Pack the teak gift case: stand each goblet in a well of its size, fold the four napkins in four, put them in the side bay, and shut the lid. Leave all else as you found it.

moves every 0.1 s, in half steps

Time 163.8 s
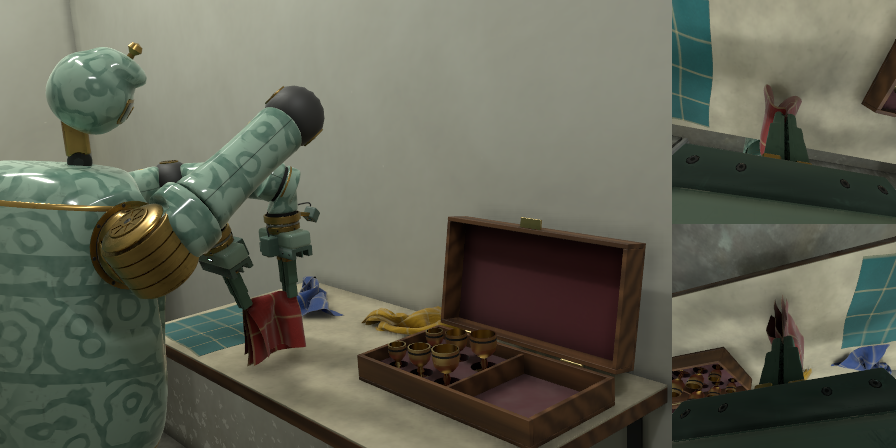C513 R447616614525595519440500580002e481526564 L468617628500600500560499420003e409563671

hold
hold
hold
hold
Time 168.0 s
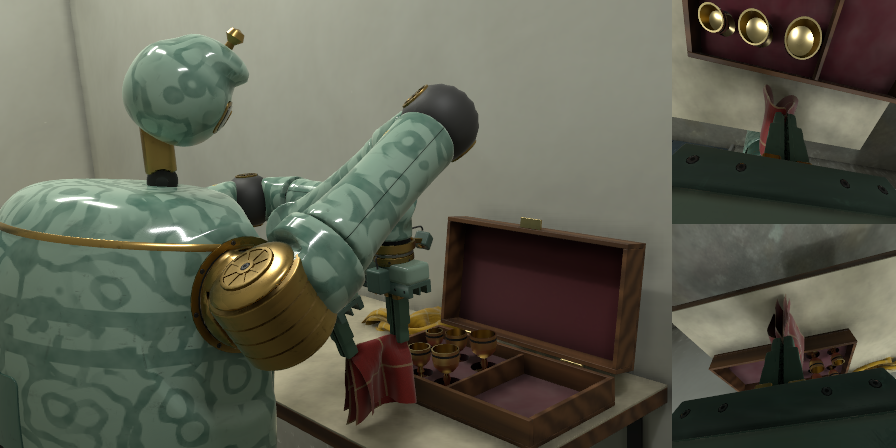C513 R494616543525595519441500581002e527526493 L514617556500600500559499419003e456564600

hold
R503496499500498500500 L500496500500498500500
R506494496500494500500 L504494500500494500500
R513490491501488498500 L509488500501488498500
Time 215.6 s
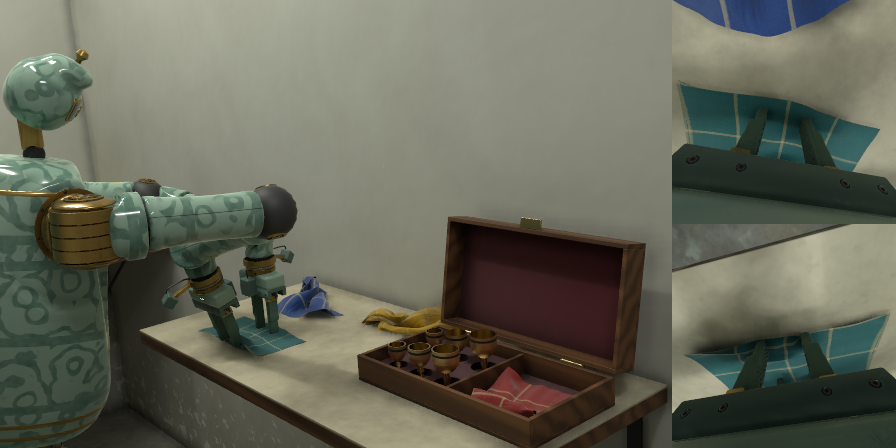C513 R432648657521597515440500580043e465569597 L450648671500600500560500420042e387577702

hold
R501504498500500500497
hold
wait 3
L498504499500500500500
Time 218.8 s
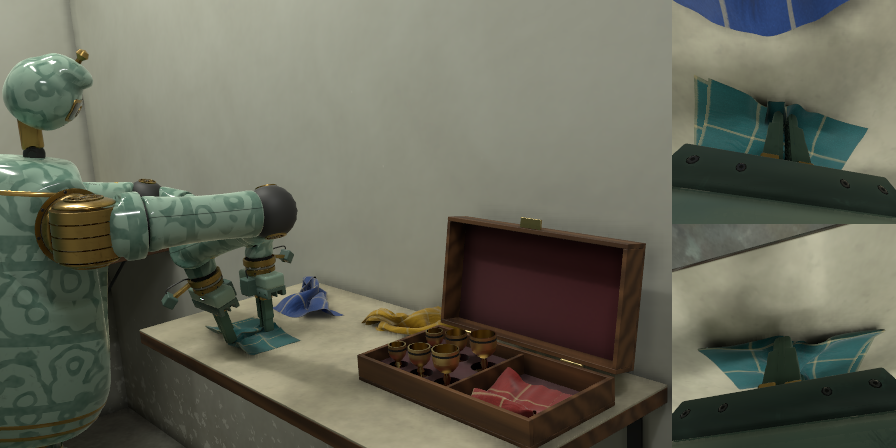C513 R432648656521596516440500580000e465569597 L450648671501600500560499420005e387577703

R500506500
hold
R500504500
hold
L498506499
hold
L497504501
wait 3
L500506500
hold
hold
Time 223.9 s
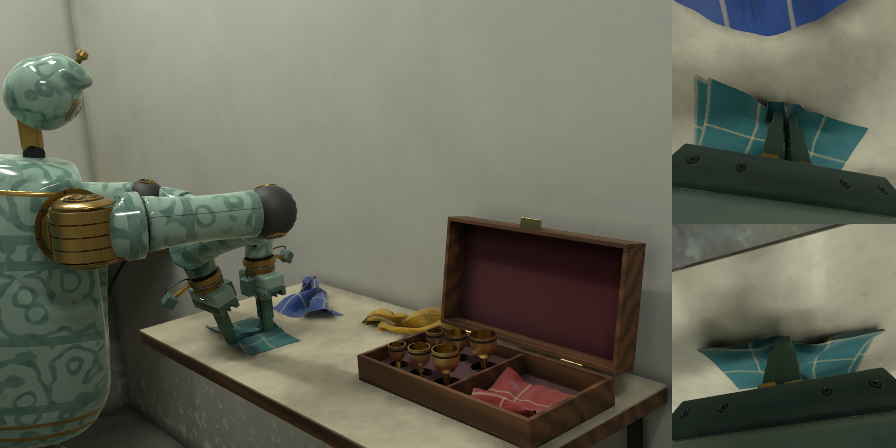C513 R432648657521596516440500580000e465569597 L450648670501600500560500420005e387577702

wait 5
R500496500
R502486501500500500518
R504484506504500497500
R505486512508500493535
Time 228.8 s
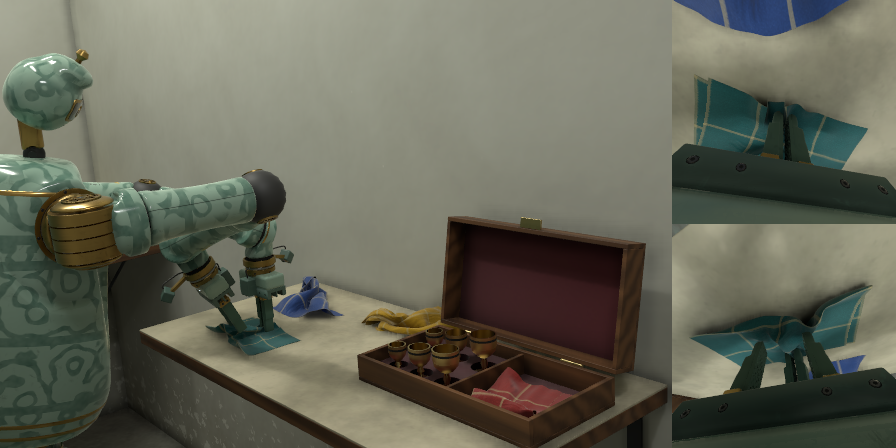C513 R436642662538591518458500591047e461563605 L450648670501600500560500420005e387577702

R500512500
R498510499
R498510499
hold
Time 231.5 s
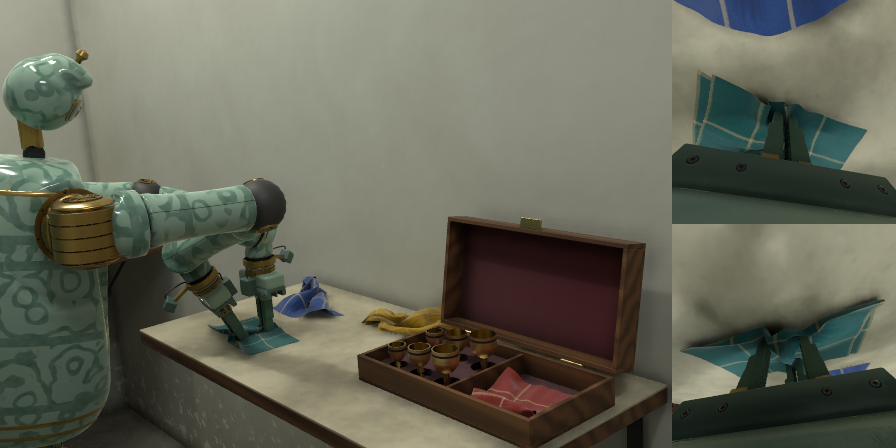C513 R437648663538591518458499591037e461567605 L450648670501600500560499420005e387577702

R503506499
hold
R501504498497500501495
hold
R502506501500500500495
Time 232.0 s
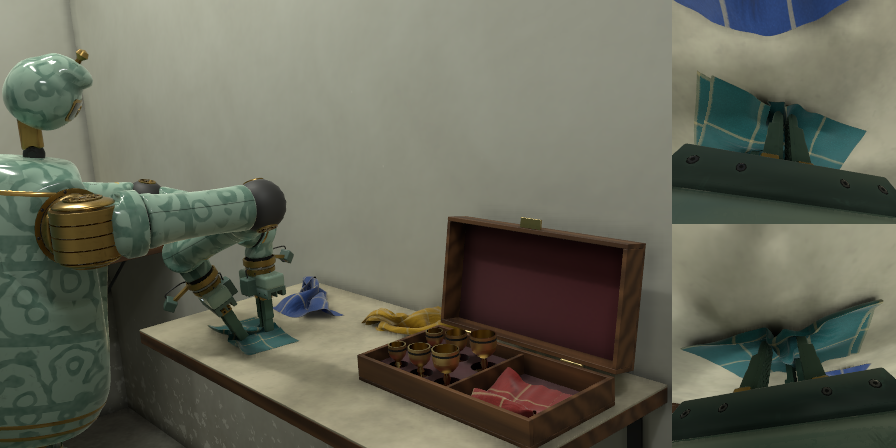C513 R437648663538591518458500591032e460567605 L450648670501600500560499420005e387577702

hold
hold
R501504498
R501504498500500500495
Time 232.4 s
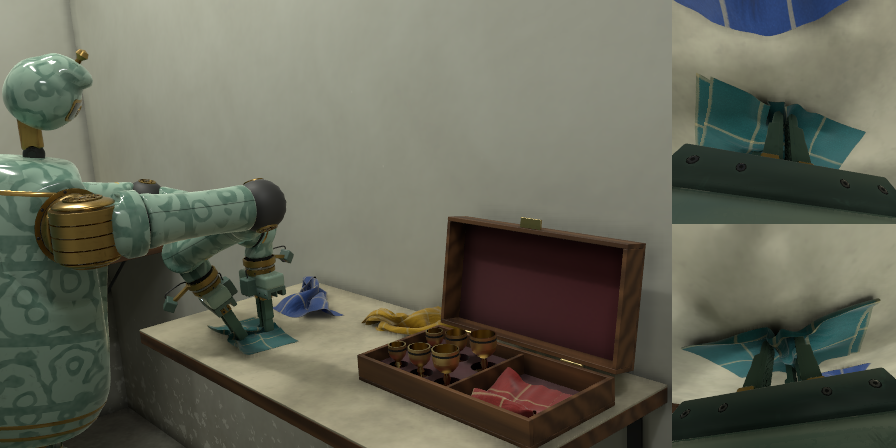C513 R437648663538591518458500591022e461567605 L450648670501600500560500420005e387577702

hold
R502506501500500500495
hold
R501506498497500501494
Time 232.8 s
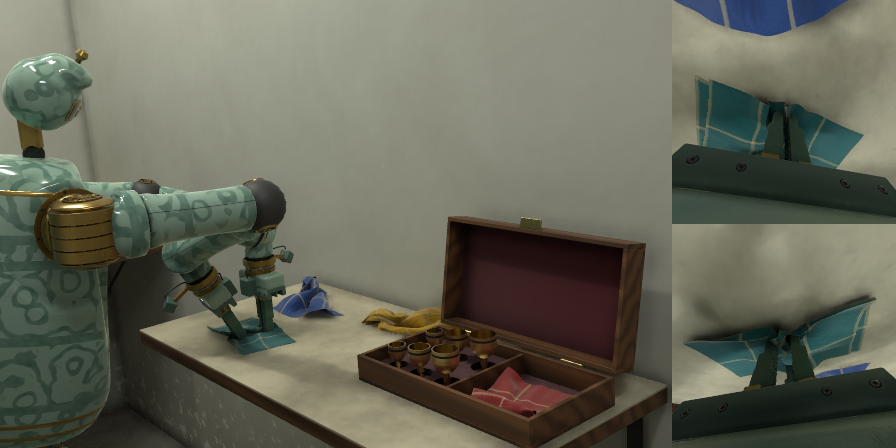C513 R437648663538591518458499591012e461567605 L450648670501600500560500420005e387577702

R501504498
R501504498500502500494
R501506498500502500494
R500506500
hold
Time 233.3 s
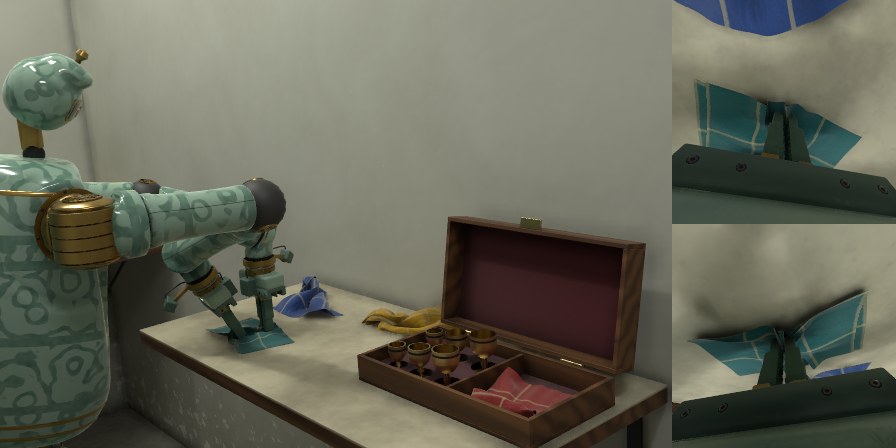C513 R437647663539591518458500591005e460567605 L450648670501600500560500420005e387577702

hold
hold
hold
hold
hold
hold
R500504500
hold
hold
R500506500
hold
hold
hold
hold
hold
hold
hold
hold
hold
hold
R501504498
hold
R500506500
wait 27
R498502499 L499502502
R498498499 L499498502
R497490496 L500490500
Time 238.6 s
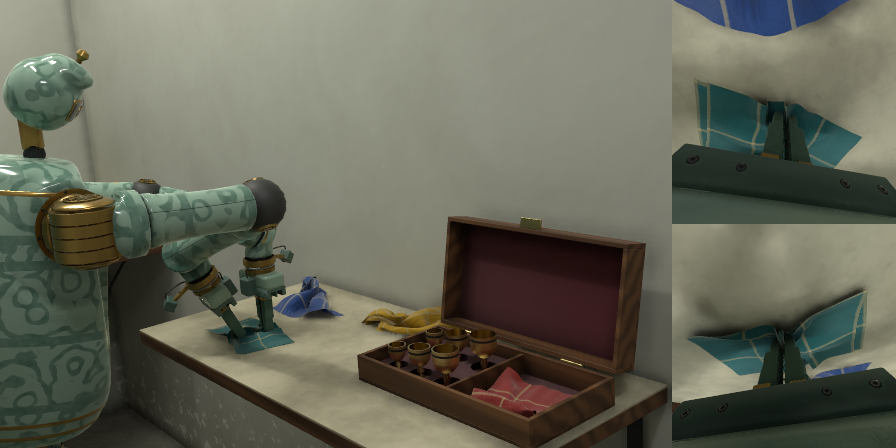C513 R437647663538591517458500591004e460567605 L450648671501600500560500420005e387577703

R496482495500498500500 L498482499
R496474495499494502495 L498474499501500503500
R496472495499490502500 L498470499
R498472495498486504500 L500470500500500500500
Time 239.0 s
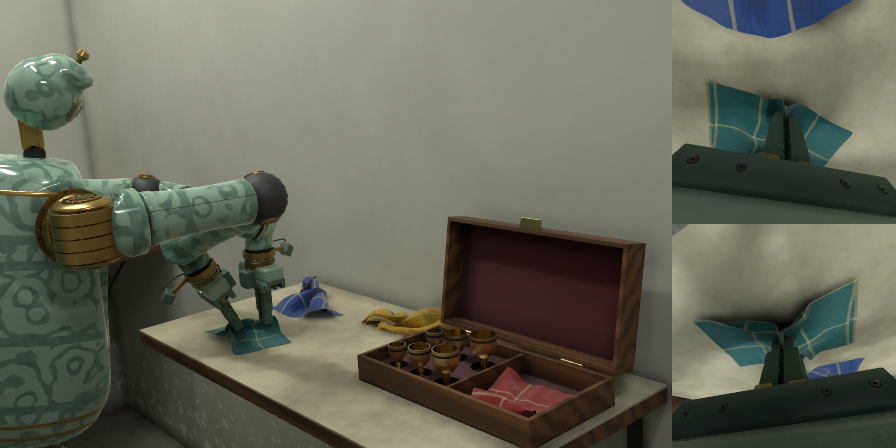C513 R436642662537591519455500589002e462563603 L450643671499600500560501420005e387574703

R496472494498484504500 L498470499
R496472494498484504500 L498470499
R496472494496484503500 L498470499
R499474493496486503500 L498470499
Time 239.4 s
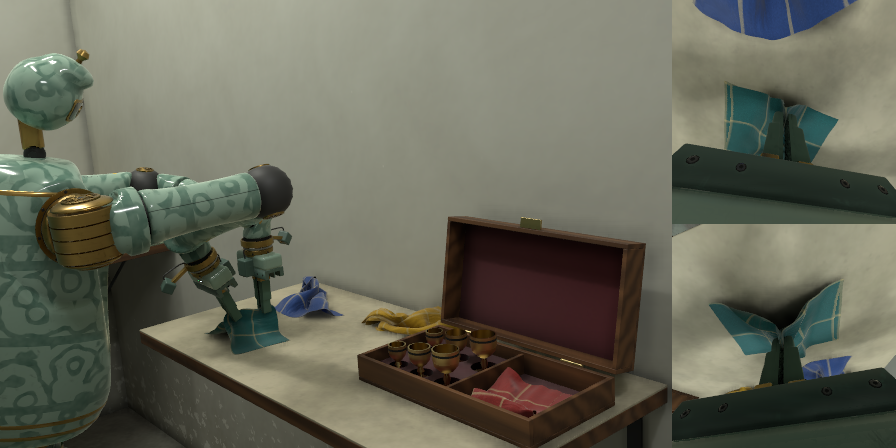C513 R436636661532592522444500583002e464560599 L450637671500600500560500420005e387570704

R498472495498488504500 L500472500
R499470497 L500470500
R497472496 L498470499
R496470498 L498468499
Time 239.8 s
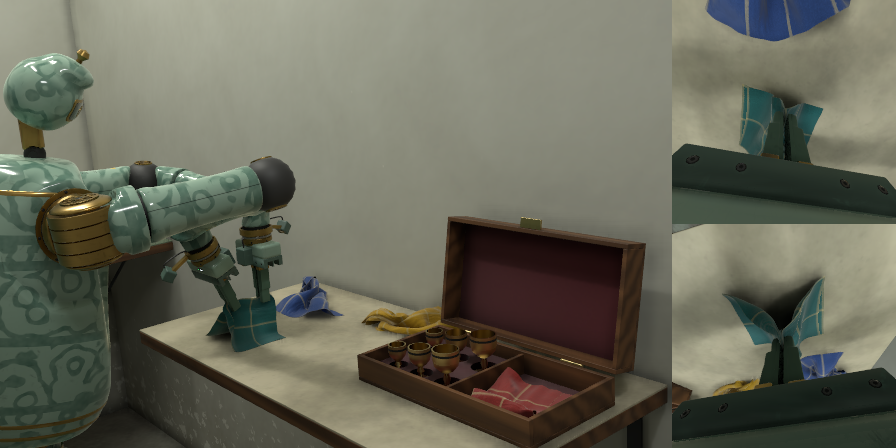C513 R436631660529593523440499580002e466556597 L450631670500600500560500420005e387566705

R498470499498500499500 L499470502
R499470497 L500470500
R499470497 L500470500
R497470496 L498470499
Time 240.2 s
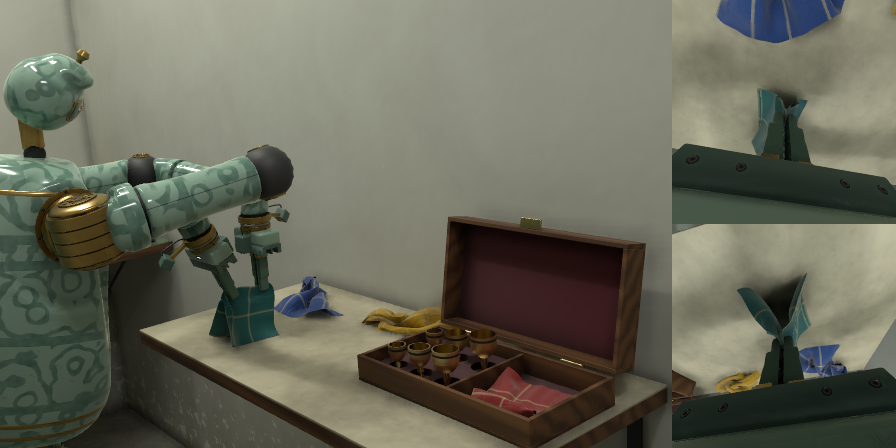C513 R436624660530593522440500580002e465551596 L450624671500600500560500420004e387562705

R496470498 L498470499
R496474498 L498472499
R499476497 L500478500
R499484497 L500484500
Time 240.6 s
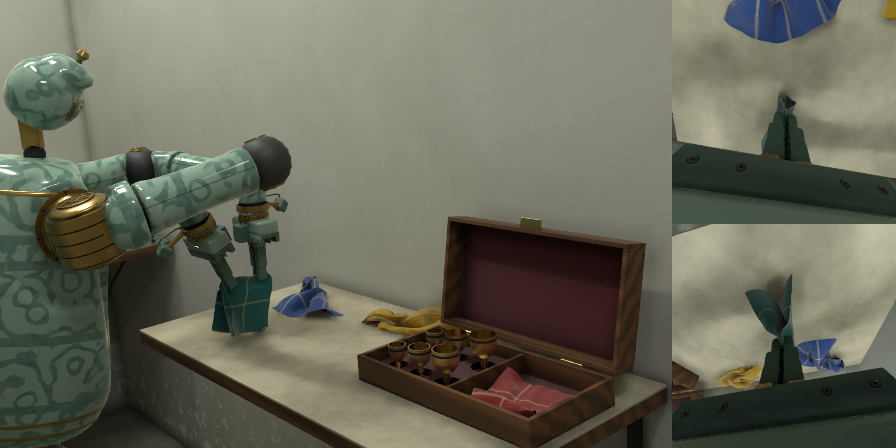C513 R435619659530593522440500580002e465547595 L450619671500600500560500420004e386559705

R498490499 L501488498
R498494499
hold
hold
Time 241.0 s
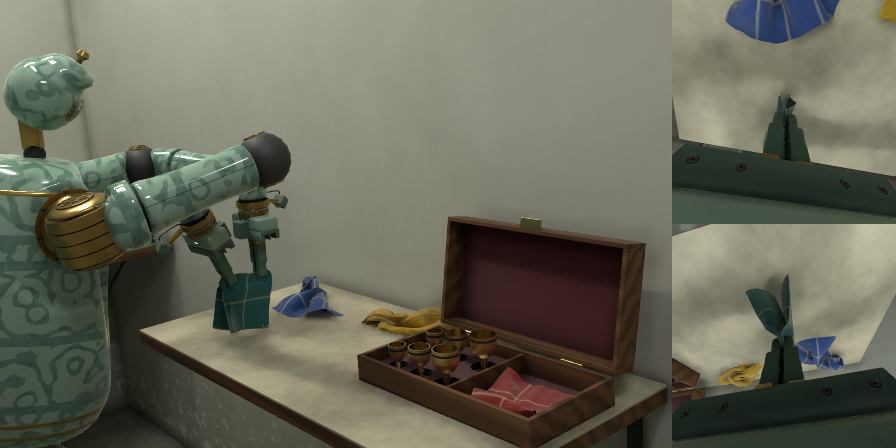C513 R435617659530593522440500580002e465546595 L450617670500600500560500420004e386558705

hold
hold
hold
hold
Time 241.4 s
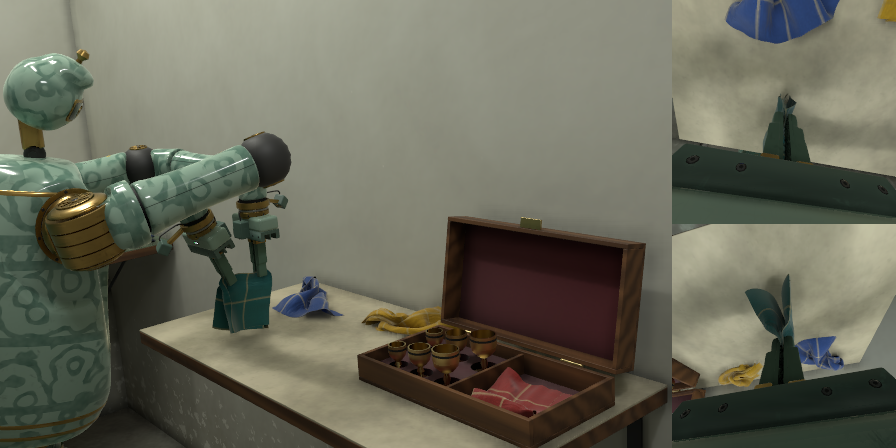C513 R435617659530593522440500580002e465546595 L450617670500600500560500420004e386558705

hold
hold
hold
hold
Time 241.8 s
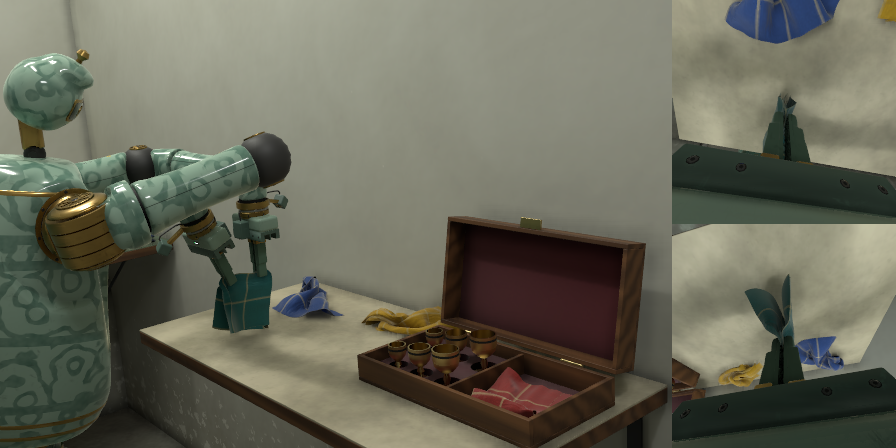C513 R435617659530593522440500580002e465546595 L450617670500600500560500420004e387558705

hold
hold
R501498498500496500500 L499498502500498500500
R501496498500494500500 L499494502500494500500
R505492496500488500500 L501490503501488498500
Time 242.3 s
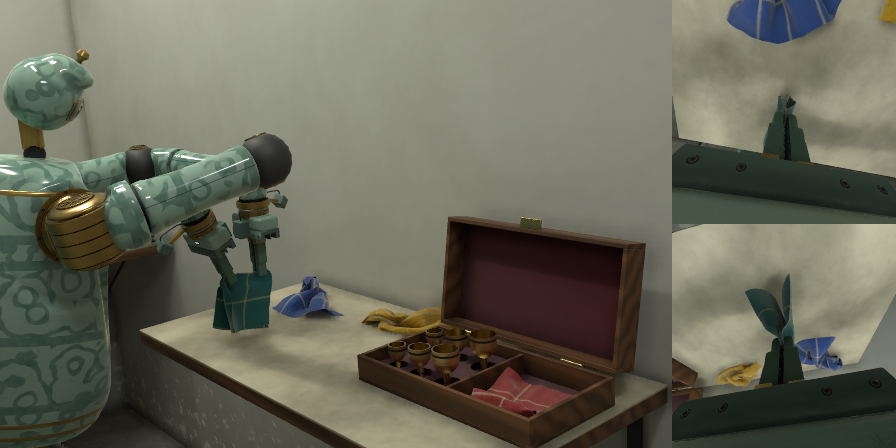C513 R436617659529593523438500579002e465546594 L450617671499600500561500421004e386558705

R507488495501484498500 L501488503501484498500
R512486495501480498500 L501486503501480498500
R512484495499476497500 L501484503502476496500
R514484494499474497500 L501482503502474496500
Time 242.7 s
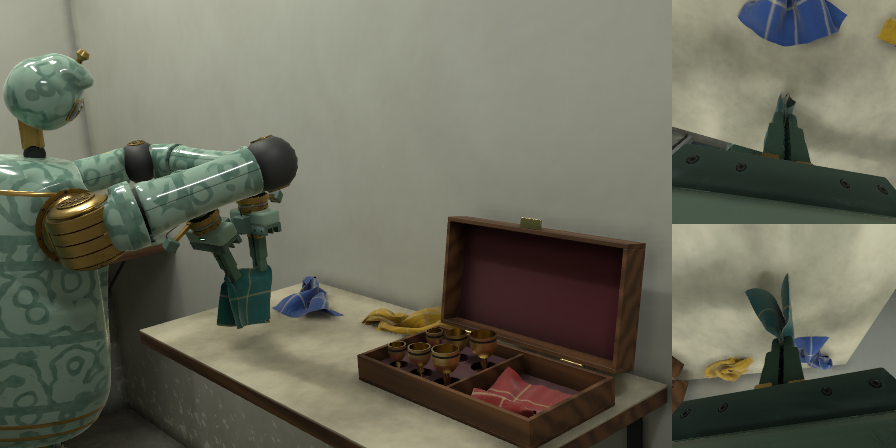C513 R438614658527592527428500569002e468547589 L450614671501600501572500431004e386555705

R513484493500476496500 L501482503500476496500
R513484493502476496500 L501482503499476497500
R514484494501474498500 L501482503501474498500e500476496
R514484494499474497500 L503482504501474498500e497474496
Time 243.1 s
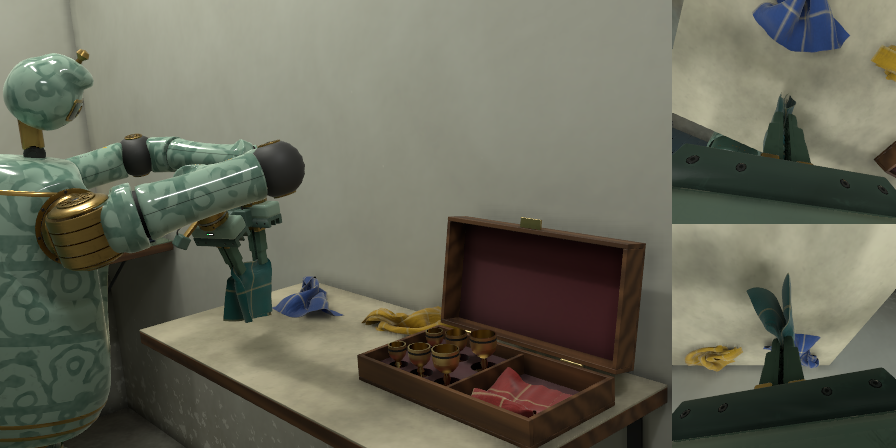C513 R441611657523592533416501554002e471549582 L451611672503600501584498446004e385551705

R514484494499476497500 L501484503501476498500
R516486495499476497500 L501484503501476498500
R516486495501476498500 L502484501502476496500
R516486495501476498500 L504484500502476496500
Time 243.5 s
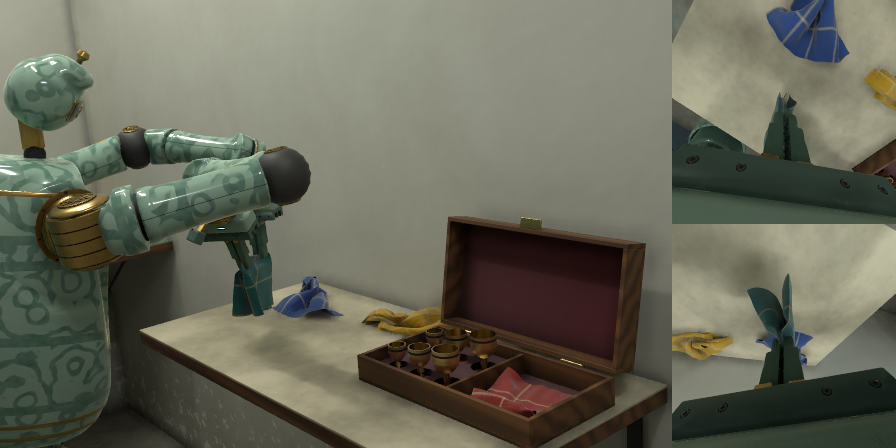C513 R445608656518591537407503538002e473551575 L451607673504600503592497462004e385547705

R516486495500476496500 L502486501499476497500
R517488497500476496500 L502486501499476497500
R517488497500476496500e507518472 L504486502500474496500
R518488496500476496500 L504486500500476496500
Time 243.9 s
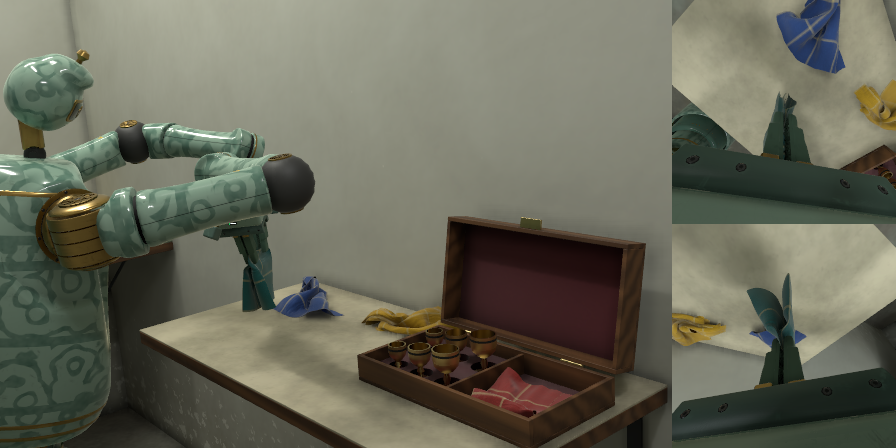C513 R448605656513591540402505521002e475554570 L452605673506600504598495479004e384543704

R520488497498476495500 L504486500501476494500
R520490497498476495500 L503488499501476494500
R519490498499476493500 L504490500501476494500
R520490497499476493500 L505490498499476493500
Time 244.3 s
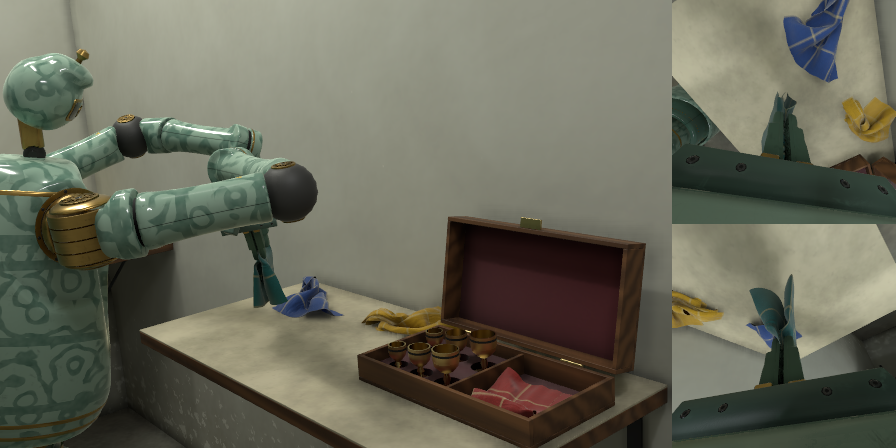C513 R453603655510590542400509503002e476556565 L453602673510599505600491497004e384540703

R520490497498476495500 L505490498499476493500
R521490499498476495500 L505490498500476496500
R521490499499476493500 L505490498500476496495
R521490498499476493500 L506490496499476493500
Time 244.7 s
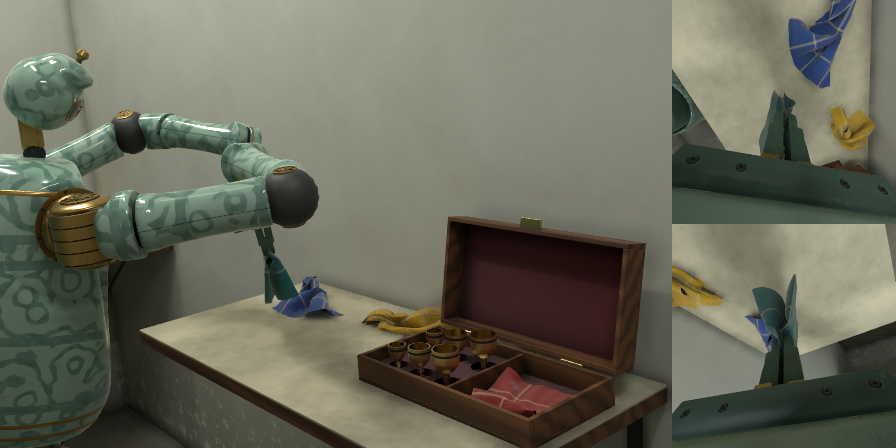C513 R457601655506590543402514485002e476557563 L455600673513599507598486515003e384538702

R521492499499476493500 L505492496499476493500
R521490499499476493500 L506492496501476494500
R521490499498476495500 L508490497501476494500
R522490500498476495500 L506490496499476493500
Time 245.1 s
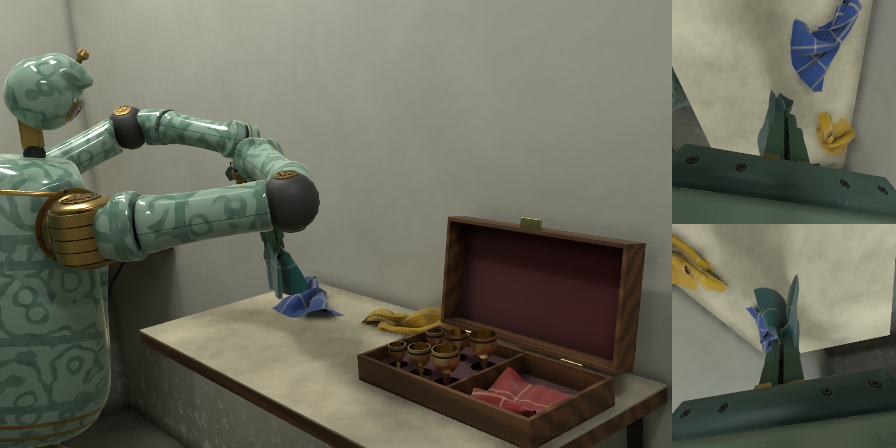C513 R462599655502590544407518467002e476559561 L456599672516598510593482532003e384535700

R521490502499476493500 L506492496498476495500
R520490501499476493500 L506492496500476496500e501482485
R521490499499476493500 L507490495501476494500e502480483
R518492500498478495500 L505492494501478494500e501482485
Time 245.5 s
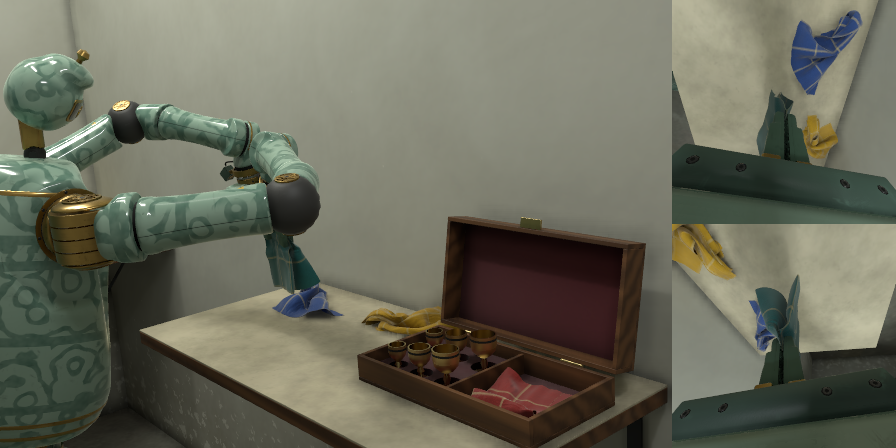C513 R467597656498590544416522451002e476560561 L458597671518598512585478548003e384532698

R515492501500482496500 L505492496500482496500e503486486
R509494500500488496500 L503496499499486497500e502494492
R507496499499492497500 L501496498499492497500
hold
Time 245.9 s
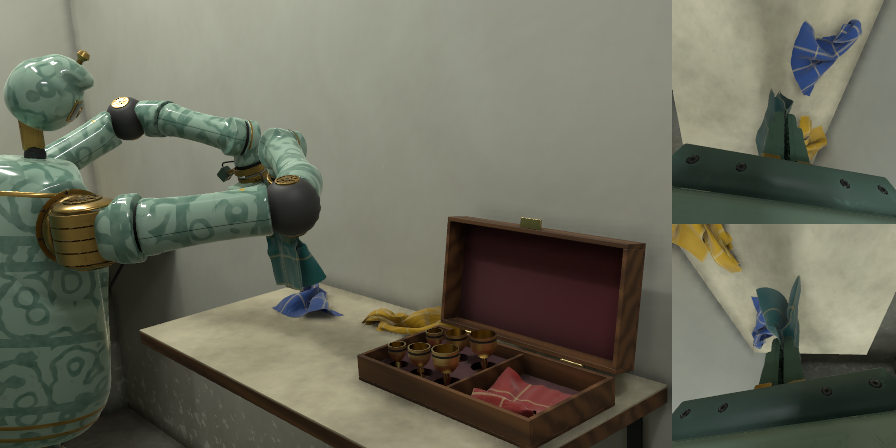C513 R469597656496590544421524443002e476560561 L459597670519597514579476557003e385530696

L498498499
hold
hold
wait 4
B500497500
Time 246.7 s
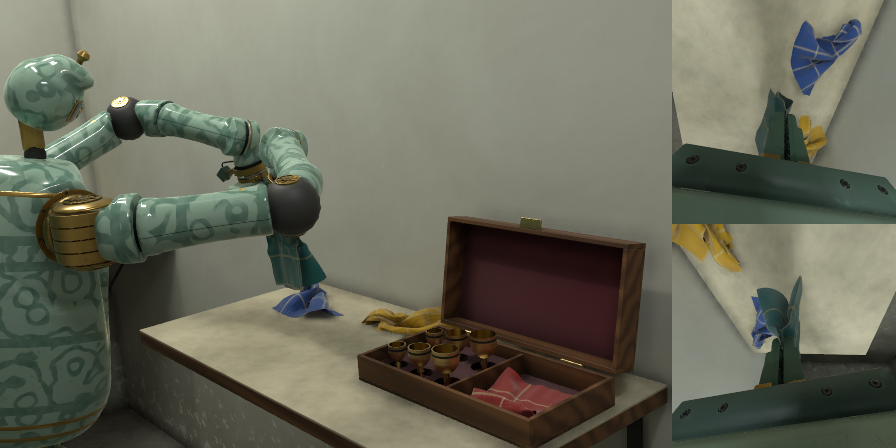C513 R469596656496590543422524443002e476560561 L459597670520597514579476557003e385530696

B500493500
L501498498 B499487500
B499481500
B499474500
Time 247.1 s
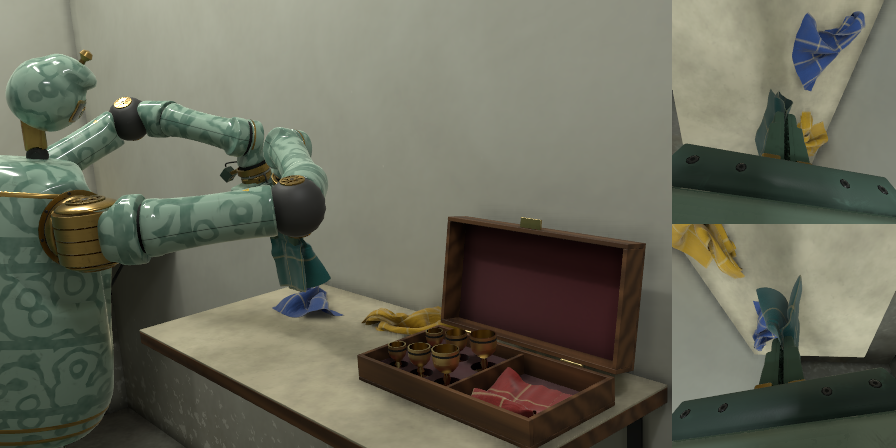C513 R472596652496590543422524443002e479560557 L462596666520597514579476557003e388530691

B499469500
B498465501
R501498498 B498460501
B498455500
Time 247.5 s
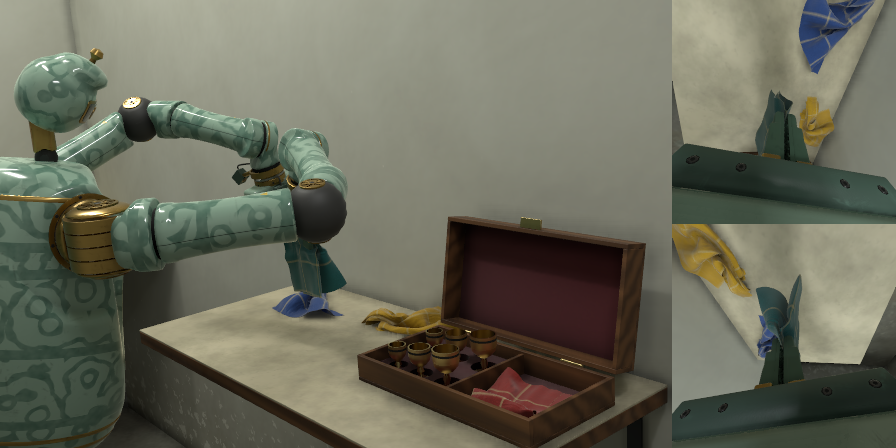C513 R480596640496590543422524442002e488560545 L470596654520597514579476557003e396530679

B498452500
B498448500
B497444500
B497442500
